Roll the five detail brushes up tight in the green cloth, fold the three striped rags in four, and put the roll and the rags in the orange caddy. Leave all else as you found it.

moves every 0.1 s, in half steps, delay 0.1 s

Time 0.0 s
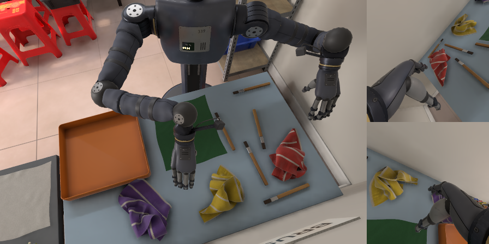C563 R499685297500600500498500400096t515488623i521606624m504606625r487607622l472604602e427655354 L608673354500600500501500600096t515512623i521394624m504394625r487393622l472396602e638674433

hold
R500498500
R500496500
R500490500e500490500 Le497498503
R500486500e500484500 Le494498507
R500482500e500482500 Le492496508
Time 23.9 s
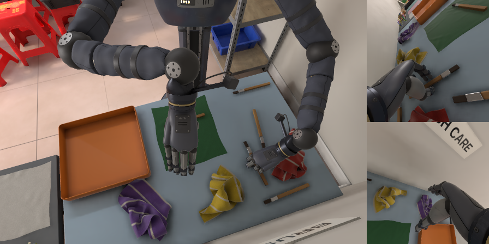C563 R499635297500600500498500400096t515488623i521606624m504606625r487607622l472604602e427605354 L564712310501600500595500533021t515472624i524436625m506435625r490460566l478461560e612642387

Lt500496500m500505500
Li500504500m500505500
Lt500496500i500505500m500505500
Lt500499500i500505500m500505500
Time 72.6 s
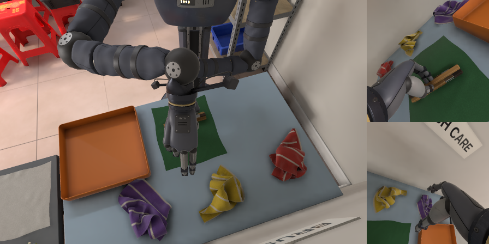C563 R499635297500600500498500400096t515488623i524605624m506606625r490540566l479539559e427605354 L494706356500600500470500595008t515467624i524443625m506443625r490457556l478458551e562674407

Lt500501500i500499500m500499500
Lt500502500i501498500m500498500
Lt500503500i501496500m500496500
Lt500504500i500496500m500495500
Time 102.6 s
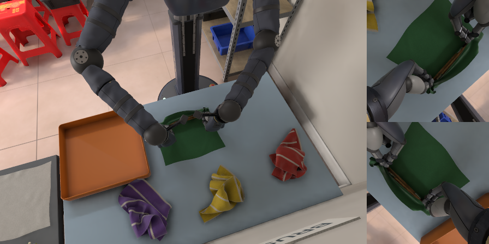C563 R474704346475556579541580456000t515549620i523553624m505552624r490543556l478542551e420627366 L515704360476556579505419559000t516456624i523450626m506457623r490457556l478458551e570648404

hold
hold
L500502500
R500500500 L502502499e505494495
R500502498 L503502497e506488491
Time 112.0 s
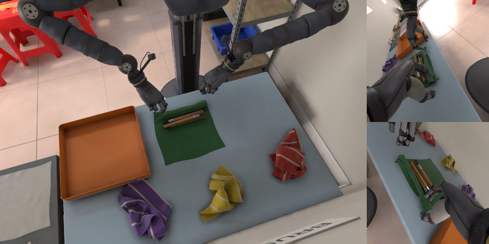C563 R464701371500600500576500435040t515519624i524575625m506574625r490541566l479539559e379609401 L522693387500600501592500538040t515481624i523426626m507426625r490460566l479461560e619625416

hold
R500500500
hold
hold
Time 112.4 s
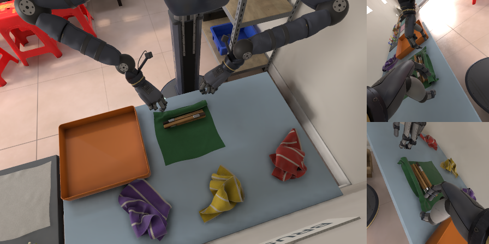C563 R464700371501600500579499439040t515519624i524575625m506574625r490541566l479539559e379607402 L522693387500600501592500538040t515481624i523426626m507426625r490460566l479461560e619625416

R502500500500494500500 L498502500
R502502500502488500500 L496504499500502500500
R504502501504478501500 L490506498502502500500
R506504501504470501500 L486510497504502501500
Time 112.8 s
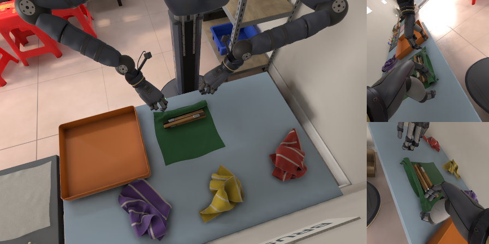C563 R464700371501600501583500444040t515519624i524575625m506574625r490541566l479539559e379607401 L521694387500600501593500538040t515481624i523426626m507426625r490460566l479461560e618625416

R508504500502466500500 L484512496504504501500
R508504500504464499500 L485512494504504501500
R508502500504464499500 L485510494503504503500
R509502498504464499500 L482510496
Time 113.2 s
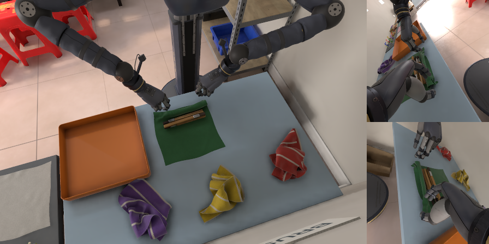C563 R466701371500600504594501467040t515519624i524575625m506574625r490541566l479539559e380607398 L518697386500600504594499535040t515481624i523426626m507426625r490460566l479461560e615626413

R508504500504462501500 L482510496504504501500
R510504502504462499500e517502471 L485512494504504501500
R510502502504462499500e519506472 L485512494503504503500
R510502500504464499500e518508473 L484512496
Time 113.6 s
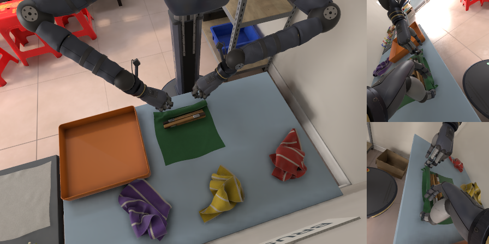C563 R467702371499600507600501494040t515519624i524575625m506574625r490541566l479539559e384608392 L514699385499600506595499533040t515481624i523426626m507426625r490460566l479461560e611627410

R510502500504464499500 L484510496504502501500
R508504500504464499500 L484512496504504501500
R508508502502468499500 L484516496
R508514500502476500500 L486518497501502502500
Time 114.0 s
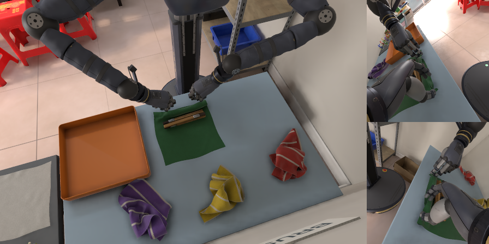C563 R469702371498600509598500520040t515519624i524575625m506574625r490541566l479539559e388610387 L510702384498600509595499530040t515481624i523426626m507426625r490460566l479461560e608628407

R506520499502486500500 L493524496
R506526499500494500500 L497528495
R504526499500498500500 L497526495500500500500
R505524497 L497522495
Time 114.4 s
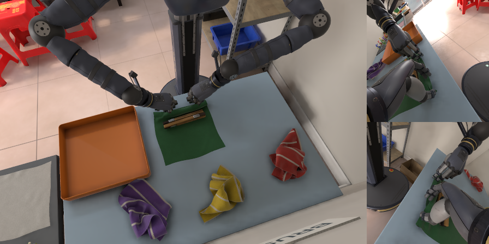C563 R471707371497599510595500530040t515519624i524575625m506574625r490541566l479539559e391614383 L509707383497599510596500530040t515481624i523426626m507426625r490460566l479461560e605631407

R503518495 L499518496
R503512495 L501512494
R501506494 L503506497
R501504496 L502504499
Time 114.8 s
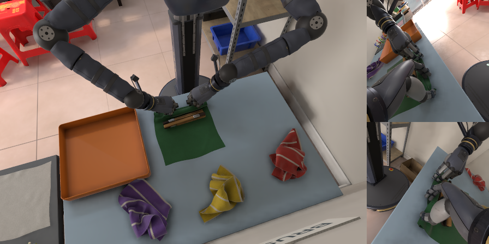C563 R471711370497599510596500530040t515519624i524575625m506574625r490541566l479539559e393616382 L509711382497599510596500530040t515481624i523426626m507426625r490460566l479461560e603633407

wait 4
L500500500
R500502500 L500502500
L500504500
R501504502 L500506500
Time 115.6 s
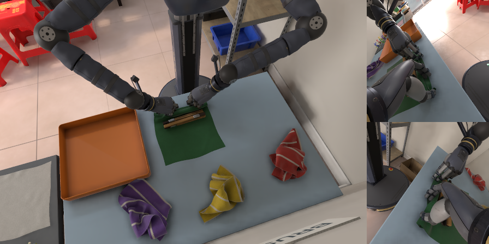C563 R471711370497599510596500530040t515519624i524575625m506574625r490541566l479539559e394616382 L509711382497599510596500530040t515481624i523426626m507426625r490460566l479461560e603633407

hold
R500504500 L500504502
R498504500 L500506502
R497504503 L499506504
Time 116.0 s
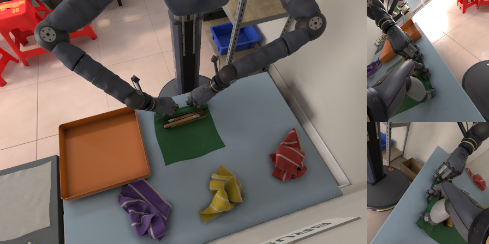C563 R472712370497599510596500530040t515519624i524575625m506574625r490541566l479539559e394617382 L509712382497600509596500530040t515481624i523426626m507426625r490460566l479461560e603633407

R496504507m500501501 L500504508
R495502511 L499504512m500498501
R494502515 L496504516
R494502519m501502501 L495504521m500497501
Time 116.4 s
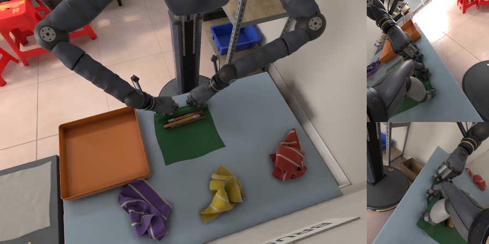C563 R471712371497599510596500529040t515519624i524575625m506573625r490541566l479539559e393617382 L508712383496600509596501530039t515481624i523426626m506427625r490460566l479461560e603634408

R491502521 L495504523
R491502522 L495502523
R490502524m500502501 L493502523
R493502523 L493504523
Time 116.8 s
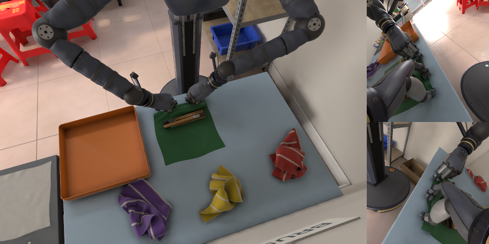C563 R470712375497600510596500530040t515519624i524575625m507574625r490541566l479539559e392616384 L507712387497600509596501530040t515481624i523426626m506426625r490460566l479461560e604636409

R493502521 L494504519m500498501
R494502517m500502501 L496502518
R495502513 L497502514m500498502
R496502509 L498502510
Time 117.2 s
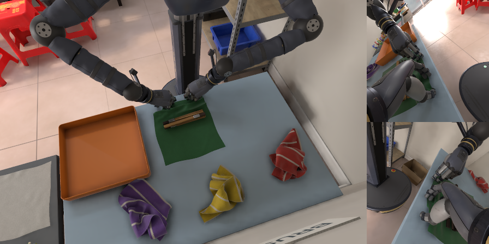C563 R469712379497599510596500529041t515519624i524575625m506574625r490541566l479539559e390615386 L506712391497600509596501530040t515481624i523426626m506425625r490460566l479461560e604638411

R497502505
hold
L501504502
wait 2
R500498502498498500500t500501500m500499500 L502500500499500498500t500495499i500503499m500503499
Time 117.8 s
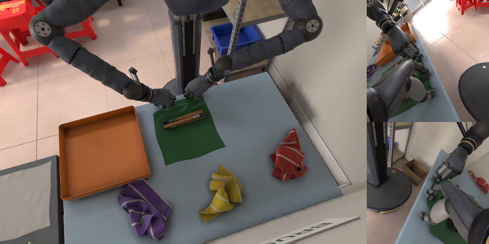C563 R468712380497599510596500530041t515519624i524575625m506575625r490541566l479539559e390615386 L505712392496600509596501530040t515481624i523426626m506425626r490460566l479461560e604638412

R500492502494496499500t501508499i499497500m500496499r500500499 L502496500497500497500t501484497i500508498m500509497r500500497l500500498
R502486500490492498500t501518497i499492499m500491497r500500497l500501498 L500490500493500496500t502475493i499513497m500514495l501500497
R504482499488488497500t502527493i499487498m499486496l501500497 L499486498489500495500t502475493i499513497m500513496r500500497
R508484494491482496500t500498501i500500501m500500501r500500501l500500501 L501488494491500496500t499511503i501495502m500495502r500500502l500500501
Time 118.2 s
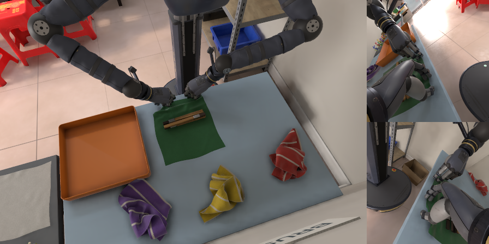C563 R468710381498600506594500533030t516526623i523572625m506571624r490541565l479539559e389614387 L506711392498600506596500529019t516467622i523433624m506433623r490460564l479461558e604639412

R508490492495482495500t499487503i501504501m500505502l500500502 L502492492494500499500r500500502
R506498493499490498500l500500502
R502500499 Li500497500m500497501r500500501
hold
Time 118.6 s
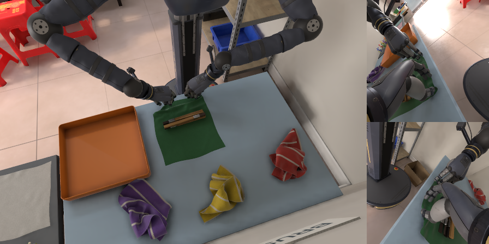C563 R470708379500600501590499543031t515525624i524571625m506570625r490541566l479539559e389614387 L506709391500600501596500530031t515476624i524429626m506429625r490460565l478461559e605639412

Ri500501500m500501500
R500500498500498500500t500499500 L500500500t500501500i500499500m500499500
R503500497500496498500 L501500496
R506502493500492498500 L499500494498500501500
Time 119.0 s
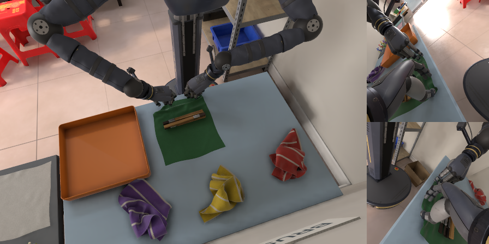C563 R470708379500600501590499543035t515522624i524572625m506572625r490541566l479539559e389614386 L506709391500600501596500530035t515478624i524429625m506428625r490460566l478461559e605639412

R508504492500488498500 L500500492497500503500
R508504492500488498500 L501504494
R507506496500490498500 L501506494500500502500
R503510497 L499508498
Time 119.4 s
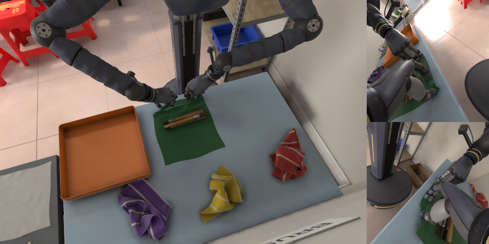C563 R472708377502600501587498550035t515522624i524572625m506572625r490541566l479539559e391616384 L506709389498600500596502530036t515478624i524428625m506428625r490460566l478461559e605639412

R500510498 L500508500
R500508500 L500506502
hold
L500502500
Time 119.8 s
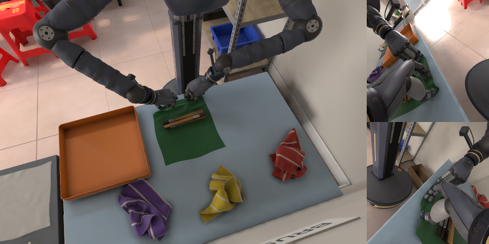C563 R472710377502600501585497552035t515522624i524572625m506572625r490541566l479539559e392617384 L506711389498600500596502529036t515478624i524428625m506428625r490460566l478461559e604639413

hold
hold
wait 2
R500502500 L500504500
L500506500
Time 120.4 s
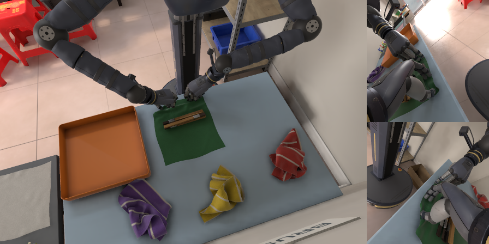C563 R472711377502600501585497552035t515522624i524572625m506572625r490541566l479539559e393617384 L506711389498600500596502529036t515478624i524428625m506428625r490460566l478461559e604640413

R500502500 L500508500
R500502500 L500508500
R500504502
R500504500 L502508500
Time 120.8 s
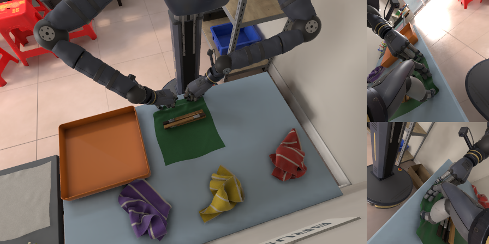C563 R472711377502600501585497552035t515522624i524572625m506572625r490541566l479539559e393617383 L505712389498600500596502529036t515479624i524428625m506428625r490460566l478461559e604640413

R500504500t500502500i500499500m500499500 Lt500498500i500501500m500502500
R500504500t500505500i500496500m500495500 L502506500t500495500i500505500m500505500
R500502500t500505500
Rt500505500i500496500m500495500 L500504500t500495500i500505500m500505500
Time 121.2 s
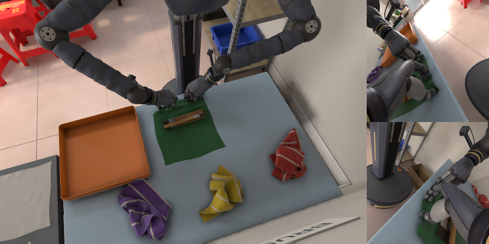C563 R472712377502600501585498552033t515523624i524571625m506571625r490541566l479539559e393618383 L506712389498600500596502529034t515479624i524429625m506429625r490460566l478461559e604640413

Rt500504500i500496500m500495500 Lt500495500i500505500m500505500
R500504500t500504500i500496500m500495500 Lt501495500i500505500m500505500
Rt500504500i500496500m500495500 Lt500494500i500505500m500505500
Rt500504500i500495500m500495500 Lt500494500i500505500m500505500
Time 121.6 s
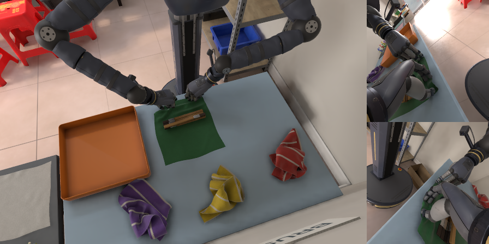C563 R472712377502600501585498552022t515528624i524566625m506564625r490541566l479539559e393618383 L505712389498600500596502529024t515475625i524436625m506436625r490460566l478461559e604640413

Rt500504500i500495500m500495500 Lt500494500i500505500m500505500
Rt500505500i500495500m500495500 Lt501493500i500505500m500505500
R500504500i500495500m500495500 Lt501492499i500505500m500505500
Rt501505500i500495500m500495500 Lt501492499i500505500m500505500
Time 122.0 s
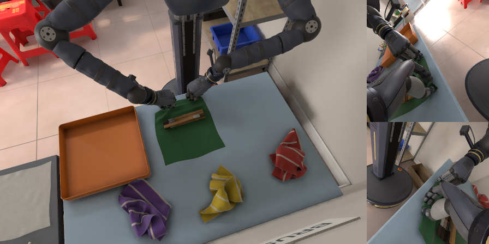C563 R472712377502600501585498552012t514532624i524560625m506558625r490541566l479539559e393618383 L505712389498600500596502529014t514471625i524442625m506442625r490460566l478461559e604640413

Rt501505500i500495500m500495500 L502504500t500492499i500505500m500505500
Rt500505500i500495500m500495500 Li500506500m500505500
Rt500505500i500494500m500495500 L500504500t500495500i500506499m500505500
R500506502t500505500i499494500m500495500 Lt500495500i500506499m500506500
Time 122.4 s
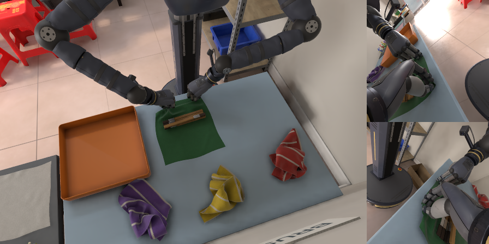C563 R472712377502600501585498552001t515537625i524555626m506552625r490541566l479539559e393618383 L506712389498600500596502529000t515463624i524447626m506448626r490460566l478461559e604640413

Rt500506500i499493499 L500506500t500495500
R500506500t501506498i499495498m500496498 Lt500493499
R498506500t501512496i498494498m499494497r500500499l500500499 L502508499500498500500t500494499i499502499m500503499
R498504500t501516495i498493498m499492496r500500497l501500497 Lt501490497i498504499m499505498r500500499
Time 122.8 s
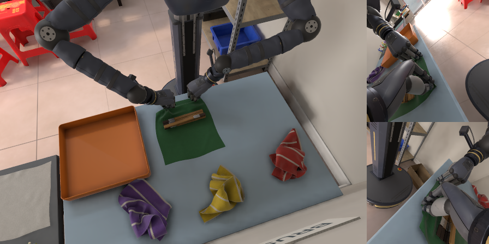C563 R472712377502600501585498552000t515538626i524550626m507550627r490541566l479539559e393618383 L505712389497600499596503529000t515462626i524452625m506451626r490460566l478461559e604640413

Rt501516495 L504508501500500500500t501486495i498505498m499507496r500500497l501500497
Rr500500497 Lt502485495i498505498
Rr500500497l501500497 Lt502485495r500500497
Lr500500497l501500498
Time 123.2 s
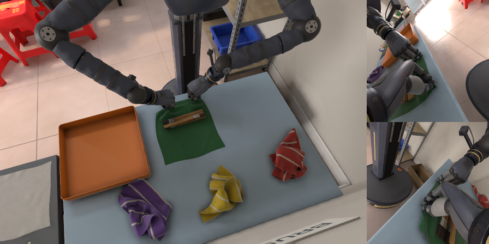C563 R472712377502600501585498552000t515538625i525550625m507550627r490541563l479539557e393618383 L505712389497600499595503530000t514462625i524453625m506452626r490460564l479461557e604640413

R500506500r500500497 L502506499r500500497l501500498
Rr500500497l500500498 Lr500500497l500500498
R500504502 Lr500500497l500500498
Rr499501497l500501498 Ll500500498
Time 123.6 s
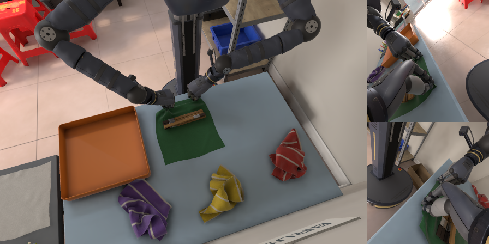C563 R472712377502600501585497552000t515538625i525549625m507550627r491540559l480539554e393618383 L505712389497600499595503530000t514462625i524453625m507452626r490460560l479461555e604640413

Lr500499498l500499498
Rl500501499 L500504500
Rr500501499l500501499 Lr499499498l500499499
R500506500 L500506500r499499499l500499499
Rr500502499l500501500
Rl500501500 Lr500499499l500499499
R500504502 L500508498r500499499
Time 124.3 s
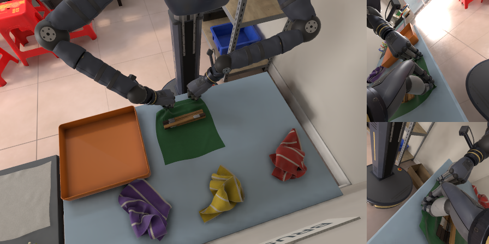C563 R472712377502600501585498552000t515538625i525549625m507550627r490543556l478542551e393618383 L505712389497600499595503530000t514462625i524453625m507452626r490458557l478459551e604640413

Lr500498499
hold
R500506500
hold
L500506500
hold
L500508500
R500506502
hold
R500504502
hold
R500506500
hold
